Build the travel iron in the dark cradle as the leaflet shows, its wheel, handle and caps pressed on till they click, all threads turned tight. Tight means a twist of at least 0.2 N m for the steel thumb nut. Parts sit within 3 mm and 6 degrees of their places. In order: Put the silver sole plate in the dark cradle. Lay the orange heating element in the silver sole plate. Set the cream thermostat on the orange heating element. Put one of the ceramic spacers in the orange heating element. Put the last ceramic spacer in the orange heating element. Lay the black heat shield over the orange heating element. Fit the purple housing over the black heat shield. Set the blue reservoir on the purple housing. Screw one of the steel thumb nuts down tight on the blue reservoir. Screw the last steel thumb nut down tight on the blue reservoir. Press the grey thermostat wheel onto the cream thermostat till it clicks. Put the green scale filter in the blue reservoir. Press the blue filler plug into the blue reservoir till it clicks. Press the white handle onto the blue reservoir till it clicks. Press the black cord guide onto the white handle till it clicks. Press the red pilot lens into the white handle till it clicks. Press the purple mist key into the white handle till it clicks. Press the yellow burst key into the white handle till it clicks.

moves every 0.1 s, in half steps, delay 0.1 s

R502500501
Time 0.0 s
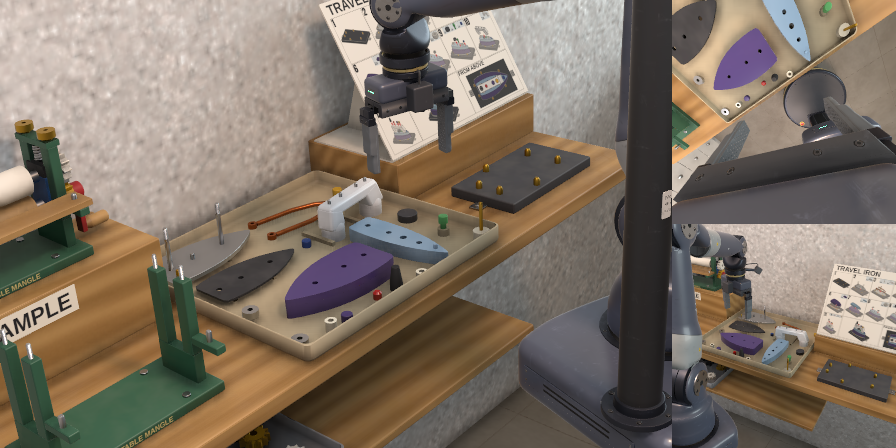C525 R515655622500600500587500550110e584568581

B505499505
B517496517
B532494533
B545492545
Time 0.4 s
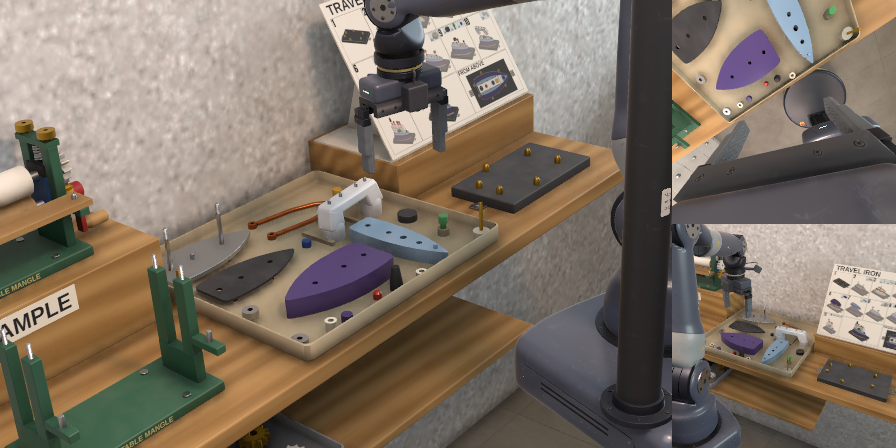C525 R512654623500600500585500553110e583568584

B552491551
B553490553
B547491548
B533494535
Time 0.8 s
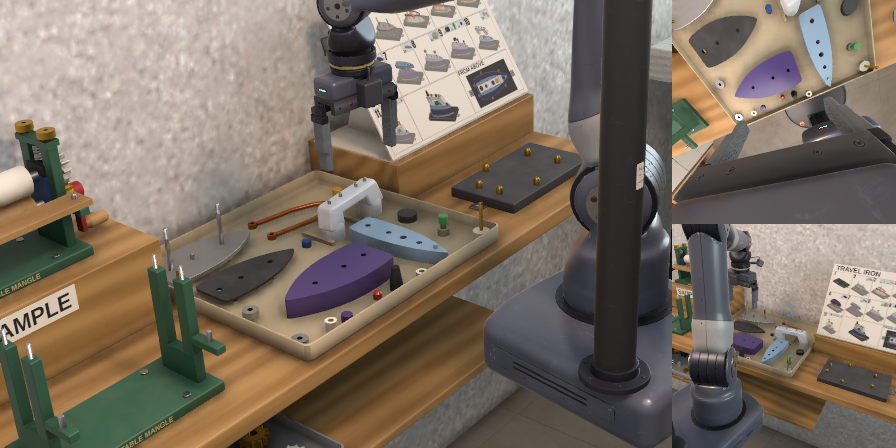C525 R495655630500600500576500565110e572568601

B519497520
hold
hold
hold
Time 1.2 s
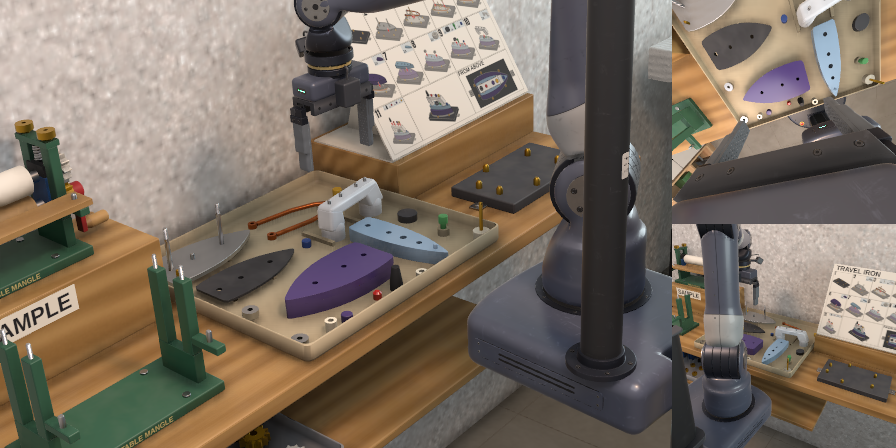C525 R489655631500600500573500569110e566568608

hold
hold
hold
hold
R489506509500500500460
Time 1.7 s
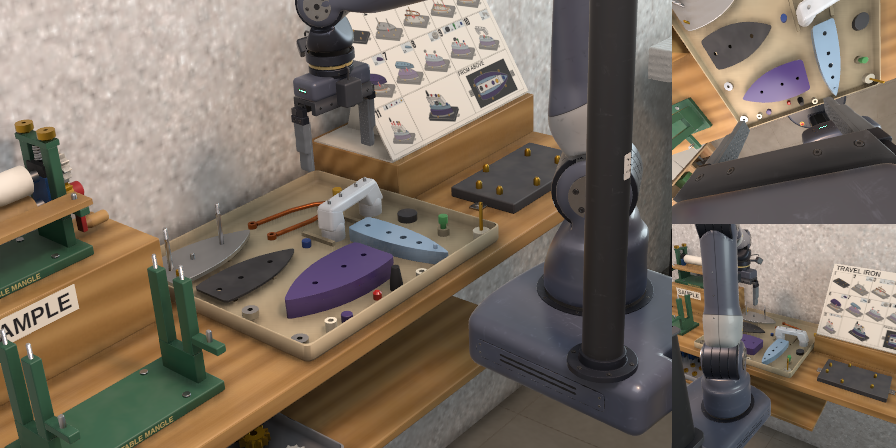C525 R490655631500600500573500569110e566568608

R472514520500500500460
R450526535500500500460
R429534548500500500460
R419540555500500500460
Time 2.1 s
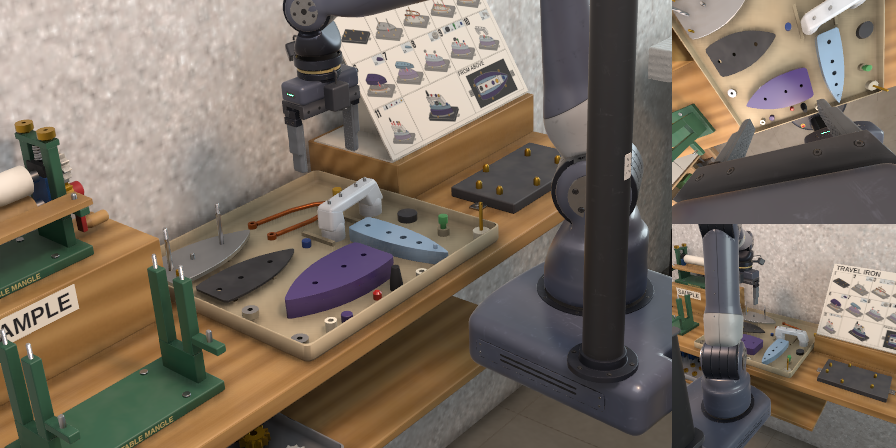C525 R483658635500600500573500569088e558570610

R415542556501500501460
R415542556501500501460
R415542556501500501461
R415544559
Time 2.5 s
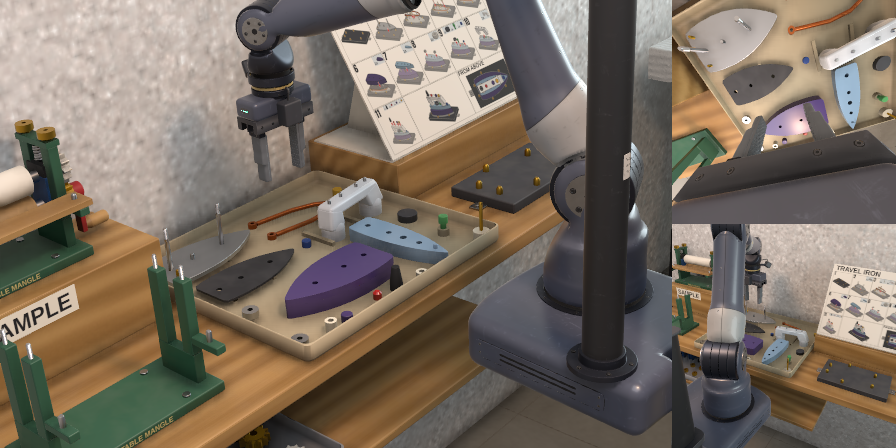C525 R465667646501600500573500569052e539578619

R413542558
R416540555
R422538552
R445528539
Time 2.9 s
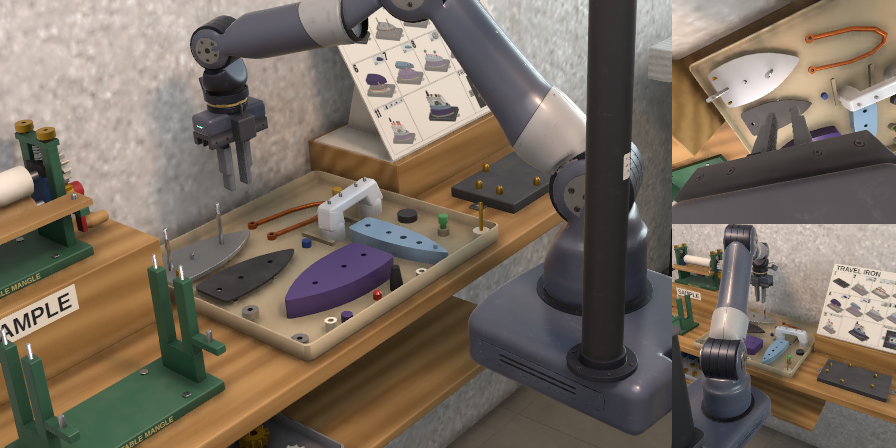C525 R445676659501600500573500569022e520593628

R466516523
R485504510
R496500504
hold
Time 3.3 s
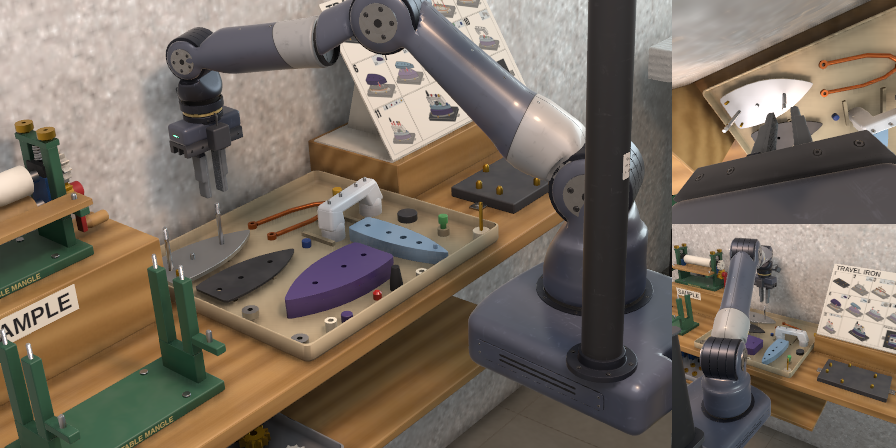C525 R436681664500600500573500569022e512603633

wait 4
R504496499
hold
R504496499
hold
